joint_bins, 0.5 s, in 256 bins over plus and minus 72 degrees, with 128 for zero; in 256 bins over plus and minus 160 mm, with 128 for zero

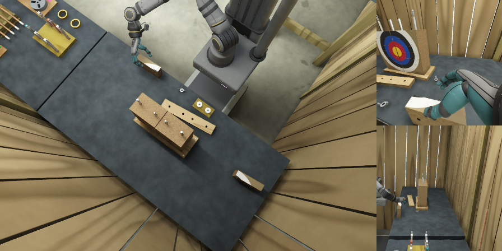R joints 108 53 57 92 11 66 -45, 337 -279 131, 1 71 -70, 100 -6 -5, 54, tips 12 6 105, 18 73 106, 4 72 105. Torso joints 495. Base. Camera 665 227 1296, -16 -11 -98, -60 80 0

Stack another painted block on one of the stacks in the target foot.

127 131 127 126 125 129 123 171 128 128 128 128 128 128 128 128 128 128 128 128 128
